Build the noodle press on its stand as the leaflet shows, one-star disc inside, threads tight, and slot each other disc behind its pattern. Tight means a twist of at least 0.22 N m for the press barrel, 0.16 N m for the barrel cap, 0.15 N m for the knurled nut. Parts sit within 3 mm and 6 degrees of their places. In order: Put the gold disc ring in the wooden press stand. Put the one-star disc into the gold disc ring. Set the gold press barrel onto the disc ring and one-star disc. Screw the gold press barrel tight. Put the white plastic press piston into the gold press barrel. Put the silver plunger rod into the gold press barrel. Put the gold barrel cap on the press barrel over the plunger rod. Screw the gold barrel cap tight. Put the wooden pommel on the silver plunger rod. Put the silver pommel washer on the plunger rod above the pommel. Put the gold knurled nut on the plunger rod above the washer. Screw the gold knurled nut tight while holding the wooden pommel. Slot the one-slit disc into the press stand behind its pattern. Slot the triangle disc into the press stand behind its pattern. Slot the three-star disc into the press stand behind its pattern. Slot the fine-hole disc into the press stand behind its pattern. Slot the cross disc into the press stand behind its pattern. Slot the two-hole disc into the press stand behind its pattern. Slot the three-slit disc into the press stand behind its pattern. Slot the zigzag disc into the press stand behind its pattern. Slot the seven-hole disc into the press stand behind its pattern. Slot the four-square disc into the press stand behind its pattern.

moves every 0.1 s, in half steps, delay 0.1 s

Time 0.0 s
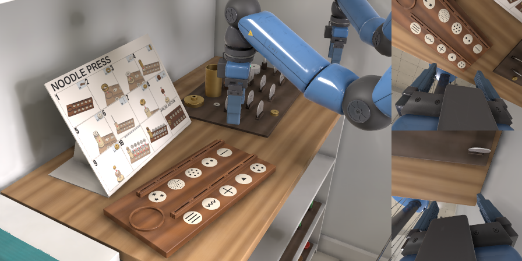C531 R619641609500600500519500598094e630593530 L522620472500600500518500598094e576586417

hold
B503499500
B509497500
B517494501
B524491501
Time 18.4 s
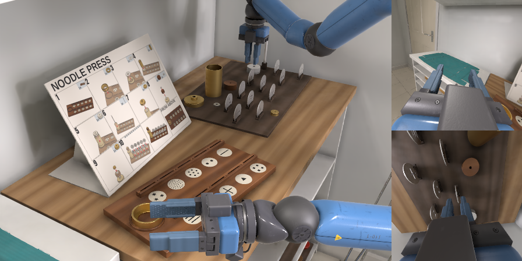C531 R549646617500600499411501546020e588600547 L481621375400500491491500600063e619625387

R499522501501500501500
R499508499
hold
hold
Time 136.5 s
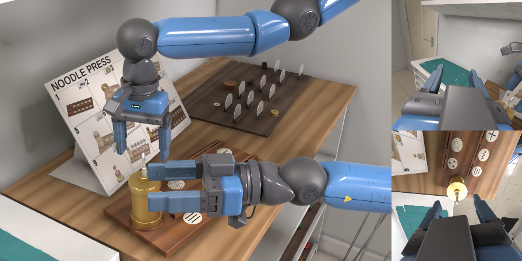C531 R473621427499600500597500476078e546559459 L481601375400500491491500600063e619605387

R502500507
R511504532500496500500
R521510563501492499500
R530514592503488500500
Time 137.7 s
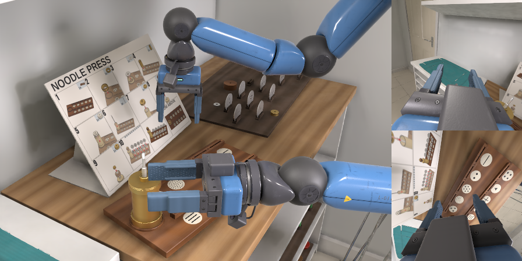C531 R489629478498600502600502499075e567590485 L481601375400500491491500600063e619605387

R537518617503484500500
R537518614503486500500
R537520614503486500500
R537518614503486500500
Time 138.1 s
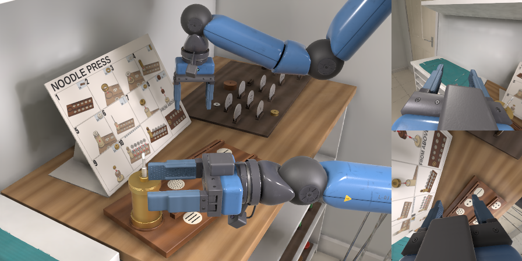C531 R498634507497600503599502512071e575596495 L481601375400500491491500600063e619605387

R537518614504486498497
R537518614506486500500
R537520614504486501495
R535518616503486500500
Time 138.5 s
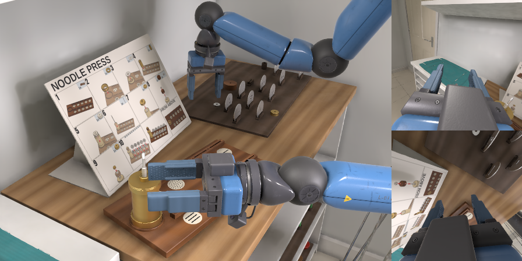C531 R506638532497600505597502523066e581598503 L481601375400500491491500600063e619605387

R535518616503484500500
R537516614503484500500
R537518614503486500500
R535518616504486501500
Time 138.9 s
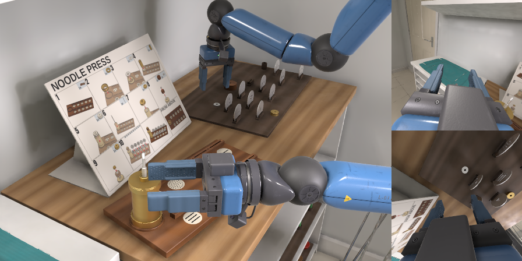C531 R514642557496600506594502534066e584597512 L481601375400500491491500600063e619605387

R535518616504486501497
R537516614504486498500
R537516614504486498500
R535518616503486500500
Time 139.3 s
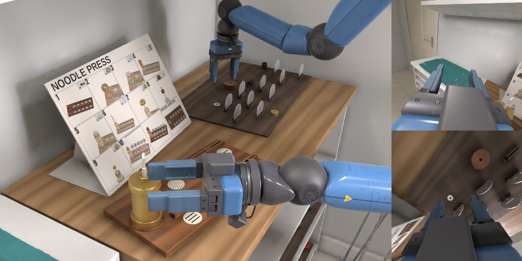C531 R522647583496600507590501544063e584594523 L481601375400500491491500600063e619605387

R532520610503486500500
R527526592504488501500
R522532568504492501500
R512536535503496500497
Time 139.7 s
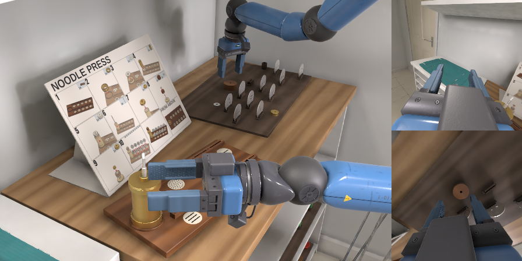C531 R529652605494599508585500553063e582586537 L481601376400500491491500600063e619605387

R502534510
R497520500
hold
hold
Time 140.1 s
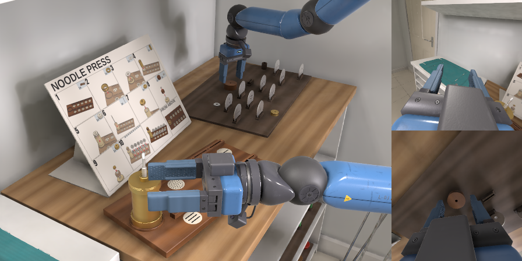C531 R530658608495599509584500554061e581582541 L481601375400500491491500600063e619605387

hold
hold
hold
hold
R500512500
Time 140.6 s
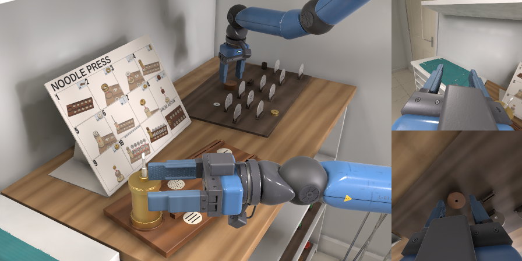C531 R530658608495599509584500554060e581582541 L481601375400500491491500600063e619605387

R500526500
R500530500
R499526499500500500473
R499516499
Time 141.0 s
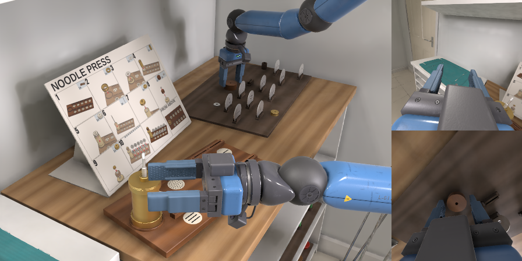C531 R530662608495599509584500554060e580580542 L481601375400500491491500600063e619605387

R500504500500498500500
hold
hold
hold
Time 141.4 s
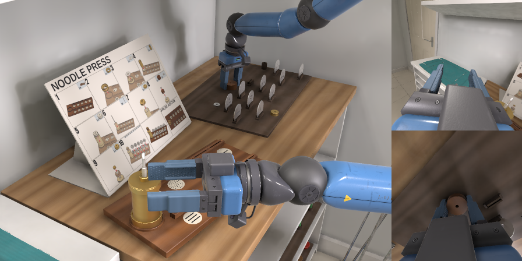C531 R530665608495599509584500555047e579579543 L481601375400500491491500600063e619605387

hold
hold
R498474496
R494448483
R485446451
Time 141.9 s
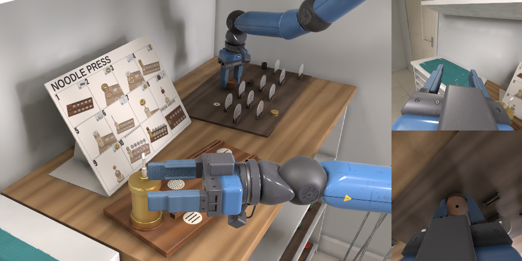C531 R529661607494599509584500554047e580580542 L481601376400500491491500600063e619605387

R475456421
R465466398499498499500
R459470387
R459474384
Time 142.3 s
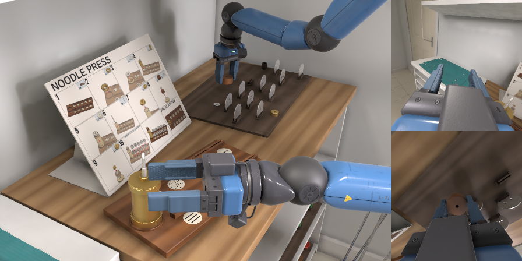C531 R523652589495599509583499555047e583590530 L481601375400500491491500600063e619605387

R460474383499498501500
R460472383
R460472383499498499500
R460474383499498499500
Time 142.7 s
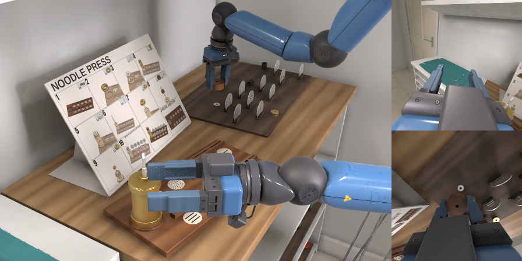C531 R514645564494599509583500556047e584596516 L481601375400500491491500600063e619605387

R459472384499498499500
R458472383
R458472383499498501500
R459472384499496501500
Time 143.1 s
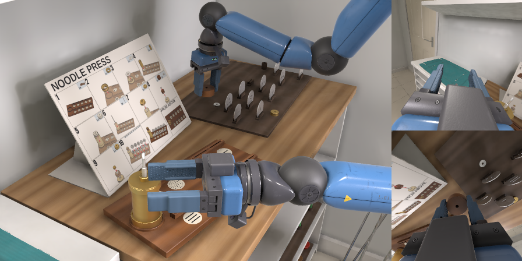C531 R505639539494599509582499557047e582598507 L481601375400500491491500600063e619605387

R462472384
R459472384
R459472384499498499500
R459472384
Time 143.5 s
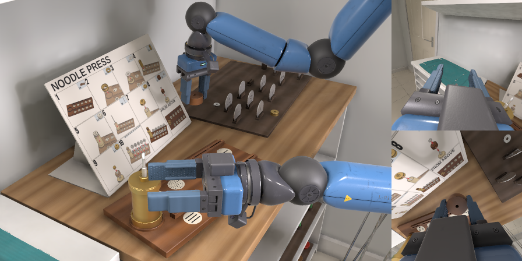C531 R496633514494599509581499558047e577596498 L481601375400500491491500600063e619605387

R461472386499498501500
R461472386499498501500
R461470386
R461470386500498500500
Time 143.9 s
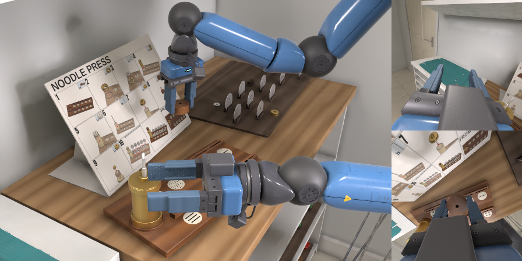C531 R487627488494599509580500560047e569592489 L481601375400500491491500600063e619605387

R459470387
R459472387499498501500
R461472386497496500500
R461470386
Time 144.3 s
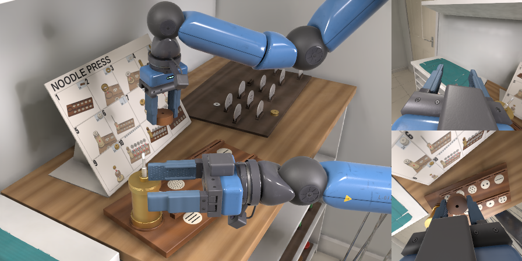C531 R478621463494599509579499561047e559583478 L481601375400500491491500600063e619605387

R461470389
R462472396499498501500
R469478409
R480496441
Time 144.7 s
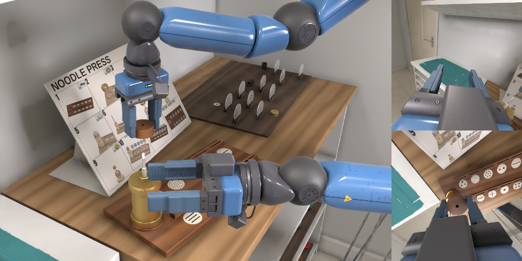C531 R470615440494599509578499562047e549567465 L481601375400500491491500600063e619605387

R490512472
R495512493
hold
hold
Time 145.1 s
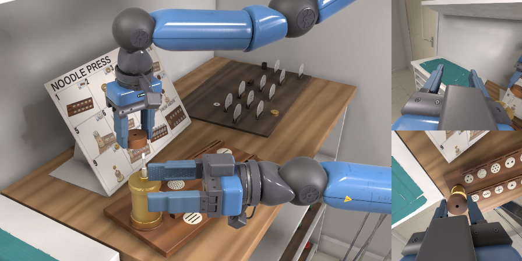C531 R468617433494599508578500562047e545558460 L481601375400500491491500600063e619605387

hold
hold
hold
hold
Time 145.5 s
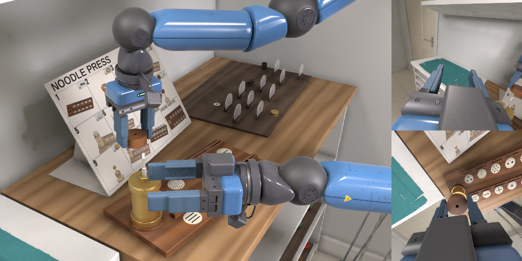C531 R468617434494599508578500562047e545558460 L481601375400500491491500600063e619605387

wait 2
R503500497
R505500491
R507500490
R508498491
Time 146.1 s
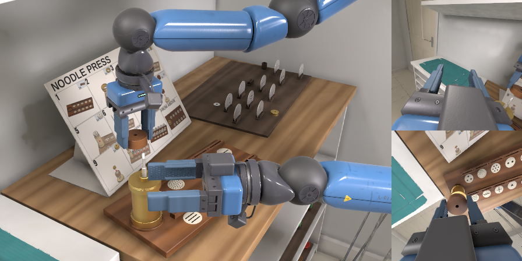C531 R468617433494599508578500562047e546558460 L481601375400500491491500600063e619605387

R507498493
R507500493
R507500493
R505500491
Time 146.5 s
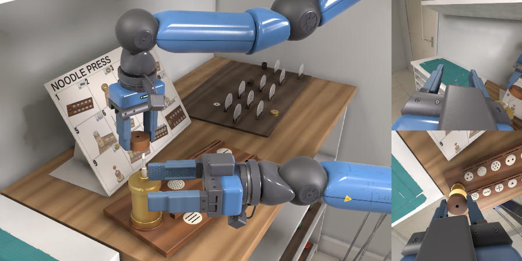C531 R470617431494599508578500562047e547559459 L481601375400500491491500600063e619605387

R505500491
R507500493
R507500493
R507500493
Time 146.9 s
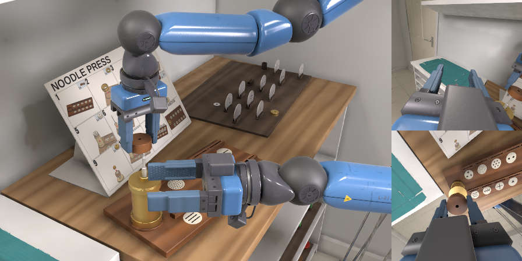C531 R471617429494599508578500562047e547560458 L481601375400500491491500600063e619605387

R507500493
R507500493
R505502494
R503504497
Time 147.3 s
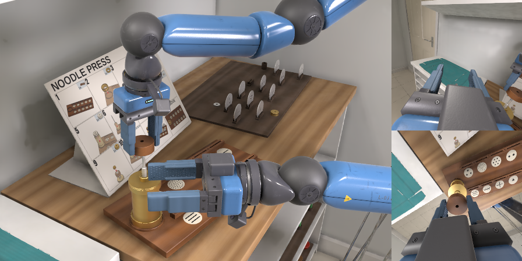C531 R472617428494599508578500562047e548561457 L481601375400500491491500600063e619605387

R501508499
R501508499
R501508499503500503500
R501508499506500505500
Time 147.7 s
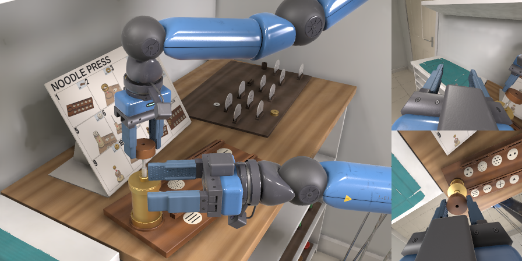C531 R473619427494599508578500562047e548561457 L481601375400500491491500600063e619605387

R503510500507500504500
R503514500506500503500
R500500500500500500500
hold
